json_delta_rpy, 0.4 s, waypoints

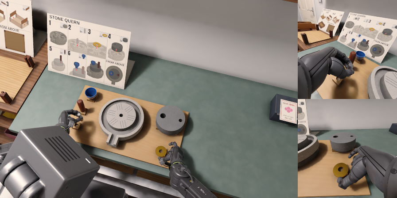R 443 -181 47, 23 62 -75, 94 -35 0, 45, tips 13 0 100, 13 79 102, 5 37 62, -8 34 55, -18 33 50. L 468 219 114, 63 -43 -65, -57 -82 0, 10, tips 13 -25 105, 19 -48 105, 5 -47 105, -8 -36 47, -18 -35 43. Base. Camera -14 -215 1219, 50 13 -85, 28 -96 2

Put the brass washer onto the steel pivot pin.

{"right": {"position": {"x": 9.2, "y": 18.8, "z": -22.9}, "rotation": {"roll": -0.1, "pitch": 0.0, "yaw": 0.0}, "grip": 0.50, "thumb": {"thumb_x": 0.1, "thumb_y": 3.6, "thumb_z": -3.8}, "index": {"index_x": 0.0, "index_y": -4.1, "index_z": -4.2}, "middle": {"middle_x": -0.1, "middle_y": 0.3, "middle_z": -0.2}, "ring": {"ring_x": -0.1, "ring_y": 0.0, "ring_z": 0.1}, "little": {"little_x": 0.2, "little_y": 0.0, "little_z": 0.0}}, "left": {"position": {"x": 0.0, "y": 0.3, "z": 0.1}, "grip": 0.00, "thumb": {"thumb_x": 0.1, "thumb_y": -16.6, "thumb_z": -5.5}, "index": {"index_x": -1.1, "index_y": 6.4, "index_z": -2.2}, "middle": {"middle_x": -0.9, "middle_y": 10.8, "middle_z": -5.8}, "ring": {"ring_x": -0.1, "ring_y": -0.2, "ring_z": 0.0}, "little": {"little_x": 0.3, "little_y": 0.0, "little_z": -0.1}}}
